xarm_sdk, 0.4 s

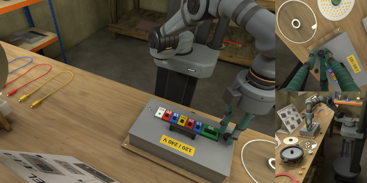R 506 302 945, 0 0 -100, 99 16 0, 31. Camera 933 198 1401, -68 -32 -66, -45 89 3
arm.set_servo_cartesian([506.1, 301.6, 945.2, 180.0, -0.2, 99.2])
arm.set_gripper_position(204)

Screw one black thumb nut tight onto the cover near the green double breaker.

arm.set_servo_cartesian([505.6, 301.6, 945.4, 179.6, 0.0, 148.8])
